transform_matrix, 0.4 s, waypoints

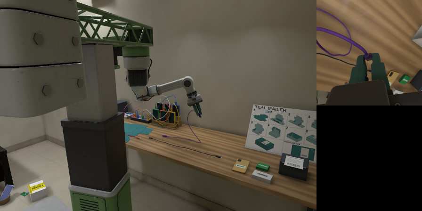R 667 -294 220, 7 -34 -94, 40 -85 34, 12. Base. Camera -709 -439 626, 92 29 -25, 29 -96 -3
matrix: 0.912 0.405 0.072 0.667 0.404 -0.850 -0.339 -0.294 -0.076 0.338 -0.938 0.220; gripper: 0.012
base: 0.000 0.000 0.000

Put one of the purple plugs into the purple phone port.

matrix: 0.958 0.155 0.240 0.750 0.216 -0.942 -0.256 -0.170 0.187 0.297 -0.936 0.249; gripper: 0.000
